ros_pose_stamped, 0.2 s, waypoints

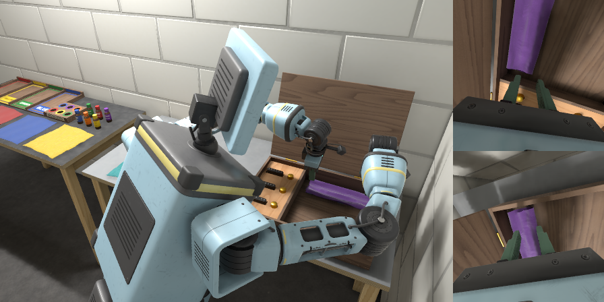R 666 -186 124, 18 12 -98, -84 -50 -22, 33. L 566 -16 125, 18 11 -98, -84 -50 -21, 33. Base. Camera -197 -676 891, 42 71 -56, 85 -53 -3
right_pose: {position: {x: 0.6664, y: -0.1862, z: 0.1240}, orientation: {x: -0.864, y: 0.491, z: -0.050, w: 0.097}}
right_gripper: {position: 0.0329}
left_pose: {position: {x: 0.5658, y: -0.0157, z: 0.1246}, orientation: {x: -0.864, y: 0.493, z: -0.052, w: 0.092}}
left_gripper: {position: 0.0327}
base: {forward: 0.0000, left: 0.0000, turn_left: 0.000}

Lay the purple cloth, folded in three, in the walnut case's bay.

right_pose: {position: {x: 0.6827, y: -0.1783, z: 0.1065}, orientation: {x: -0.867, y: 0.492, z: -0.035, w: 0.068}}
left_pose: {position: {x: 0.5818, y: -0.0056, z: 0.1078}, orientation: {x: -0.866, y: 0.494, z: -0.037, w: 0.063}}
base: {forward: -0.0001, left: 0.0000, turn_left: 0.000}
